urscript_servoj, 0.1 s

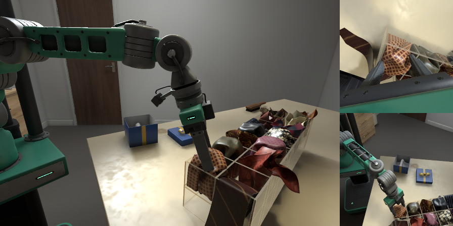R joints -34 33 14 51 0 61 0, 632 379 1063, 28 19 -94, -55 83 0, 68. Torso joints 532. Camera 829 21 1321, -63 69 -34, 73 68 1
servoj([-0.5866, 0.5816, 0.2520, 0.8900, 0.0035, 1.0731, -0.0003])
rq_move(96)
set_torso([0.532])

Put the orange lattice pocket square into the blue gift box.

servoj([-0.5868, 0.5813, 0.2532, 0.8914, 0.0040, 1.0709, -0.0005])
rq_move(189)
